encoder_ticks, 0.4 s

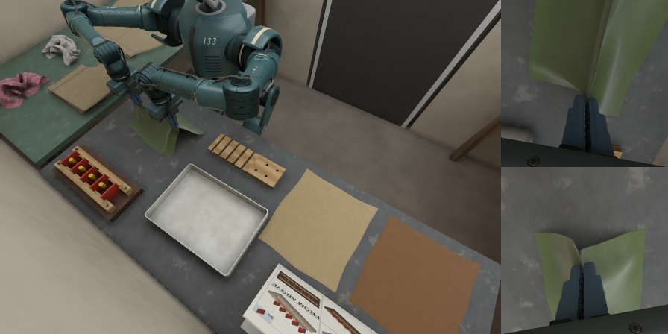R joints 105 47 -93 124 -77 91 -13, 353 -155 898, -1 0 -100, -100 0 1, 3. L joints 112 24 -100 114 108 -81 -4, 357 42 899, 0 0 -100, -100 1 0, 2. Torso joints 266. Base. Camera 650 615 1576, -38 -31 -87, -57 82 -4
3237,2585,992,3460,1177,3083,1900,3,3324,2324,906,3348,3277,1126,2007,2,266,0,0,2048

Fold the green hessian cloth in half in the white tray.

3284,2577,1011,3438,1232,3114,1892,6,3351,2326,940,3328,3320,1087,1994,0,266,0,0,2048
